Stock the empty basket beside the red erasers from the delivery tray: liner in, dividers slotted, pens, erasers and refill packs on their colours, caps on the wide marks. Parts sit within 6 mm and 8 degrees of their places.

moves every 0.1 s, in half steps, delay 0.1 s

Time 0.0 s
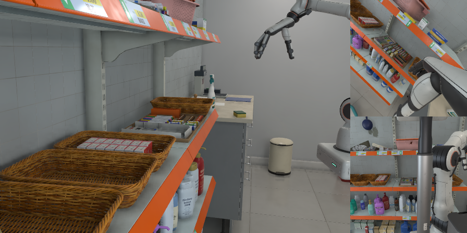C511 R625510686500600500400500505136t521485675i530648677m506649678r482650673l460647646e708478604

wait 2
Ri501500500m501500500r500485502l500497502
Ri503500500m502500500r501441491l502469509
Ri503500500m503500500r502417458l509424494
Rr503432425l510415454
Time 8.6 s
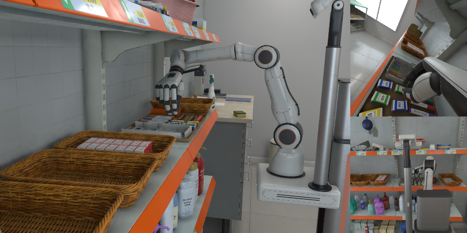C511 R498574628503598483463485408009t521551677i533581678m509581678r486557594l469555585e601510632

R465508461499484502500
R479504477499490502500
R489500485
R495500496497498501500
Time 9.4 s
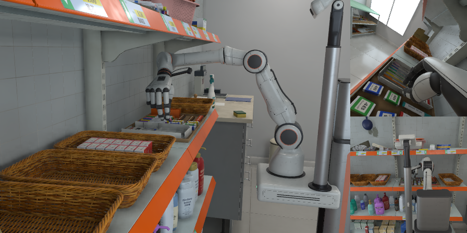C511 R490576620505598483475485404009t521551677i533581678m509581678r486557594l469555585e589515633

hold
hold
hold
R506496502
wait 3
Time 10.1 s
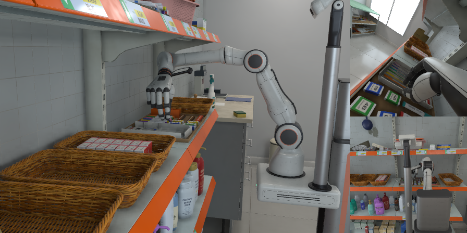C511 R491576620505598483475484405009t521551677i533581678m509581678r486557594l469555585e590515632

hold
R501500498504500500500
R501502498507500498500
R499504497509500499500
R498504499510500497500
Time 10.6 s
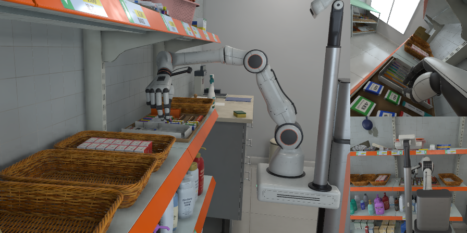C511 R490576620506599486474488404009t521551677i533581678m509581678r486557594l469555585e589515632

R501506498510500497500
R500508500507500498500
R500508500504500500500
R502508501
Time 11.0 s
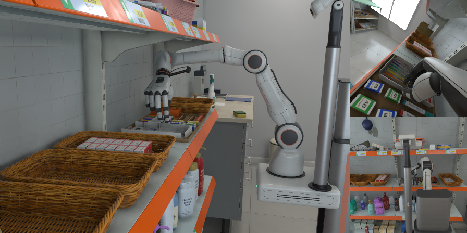C511 R490578620507599492474494404009t521551677i533581678m509581678r486557594l469555585e589515631

R503508499
R503508499
R502510501
R504510501
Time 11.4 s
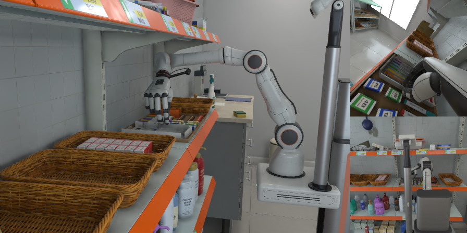C511 R490581620507599493474495403009t521551677i533581678m509581678r486557594l469555585e588515631

R504510501
R502506501
R502502501
Rt500503500i501496500m500498500
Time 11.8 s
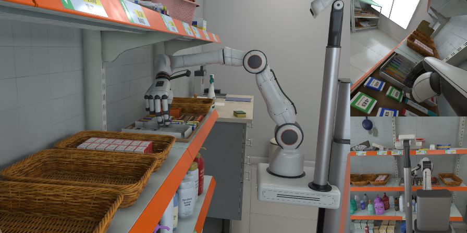C511 R490582620507599493474495404008t522552677i533581678m509581678r486557594l469555585e588515631

Rt499505500i500494500m500495500
Rt500506500i500494500
Rt500505500i500499499m500495500
Rt500505498i499495498m500498499l501500499
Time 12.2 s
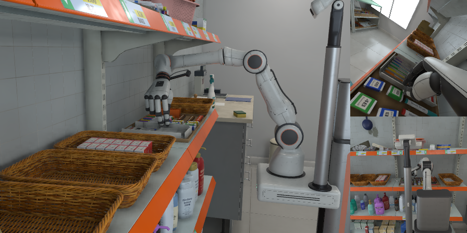C511 R490582620507599493474495404000t522556677i534577679m509578678r486557594l469555585e588515631

Rt501518493i497489496m499492496r500500496l501500497
Rt503530486i496483493m499486492l501501496
Rt504534484i496482492m499484491r500500496l501501496
Ri496481493r500500496l501501496
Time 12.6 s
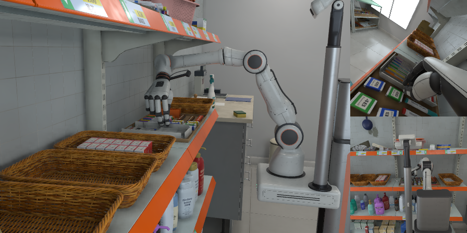C511 R490583620507599493474495404000t522558676i533576678m509576677r486557590l470556581e588515631

Rt504533485i496482493r500500496
Rr500501496l500501497
Rr500501496l500501497
hold
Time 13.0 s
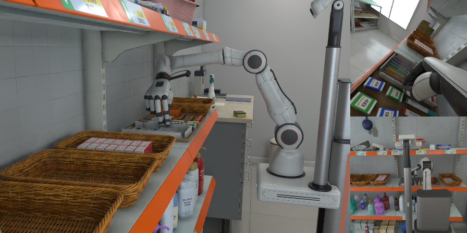C511 R490583620508599492474495404000t522558676i534575678m509576677r486558585l470557577e588515631

Ri495482492r499501496l500501497
hold
hold
Rr500502498l500501498
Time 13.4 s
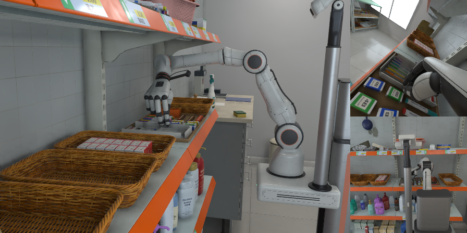C511 R490583620508599492474495404000t522558676i534575678m509576677r486558581l469559574e588515631

hold
hold
hold
hold
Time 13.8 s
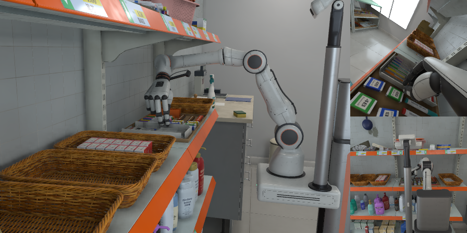C511 R490583620508599492474495404000t522558676i534575678m509576677r486560580l469560572e588515631

hold
hold
hold
hold
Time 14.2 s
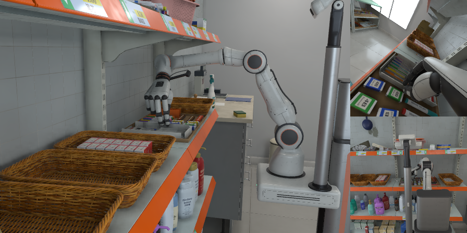C511 R490583620508599492474495404000t522558676i534575678m509576677r486560580l469560572e588515631

hold
hold
hold
R502484501497500501500
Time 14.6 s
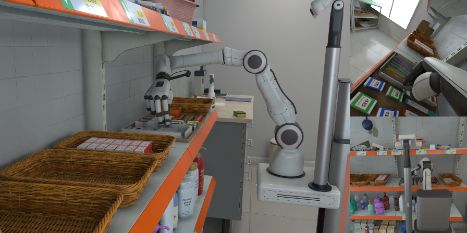C511 R490583620508599492474495404000t522558676i534575678m509576677r486560580l469560572e588515631

R503466503492500503500
R504460506485500505500
R504462506481498506500
R504468506476498506500
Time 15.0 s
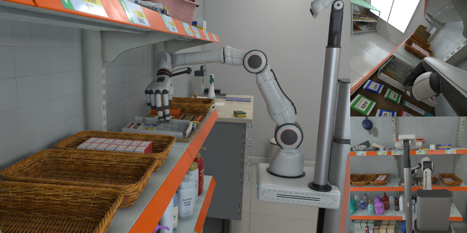C511 R490577620505599485474487404000t522558676i534576678m509576677r486560580l469560572e589515632

R504468506476500506500
R506468507476500506500
R504468506478500507500
R502476505482500504500
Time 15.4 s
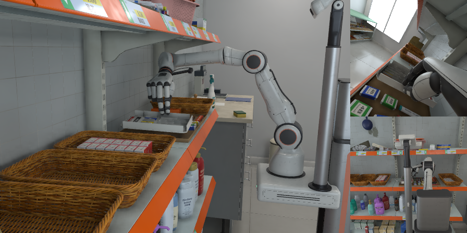C511 R490570620500595469476470408000t522558676i534576678m509577678r486560580l469560572e589515635

R503480503484500503500
R503488503
hold
hold
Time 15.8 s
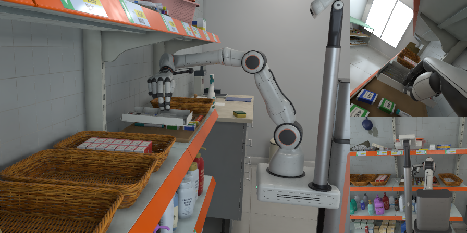C511 R490566621499592461476462411000t522558676i534576679m509577678r486560580l469560572e589516637

R503496499497498501500
R503496499
hold
hold
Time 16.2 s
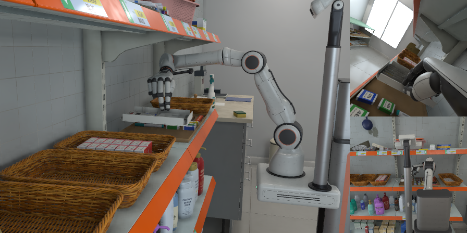C511 R490566620499592460477461411000t522558676i534576679m509577678r486560580l469560572e589516637

hold
hold
R503500499
hold
hold
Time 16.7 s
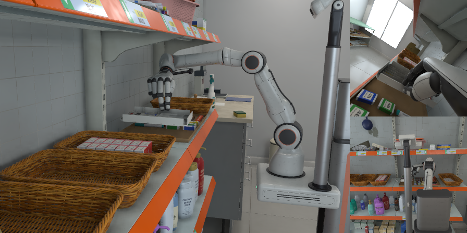C511 R490567620499592460477461411000t522558676i534576679m509577678r486560580l469560572e589516637

Rt504532486m498483490r499501499
hold
R502496501498504499500
R503496503499512497500
